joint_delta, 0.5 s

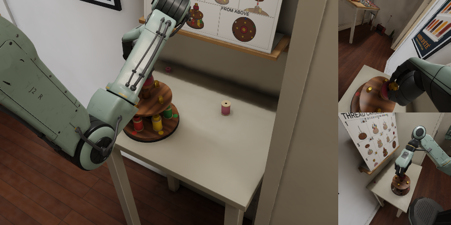R joints -11 11 111 39 -109 -62, 477 202 209, 0 0 -100, 0 100 0, 23, tips 19 34 148, 31 76 150, 8 77 150, -13 48 80. Torso joints 787. Camera 41 -454 800, 44 56 -70, 73 -67 -8

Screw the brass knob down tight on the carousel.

R487444573424589662483t500506499i499495499m500497499r500500494
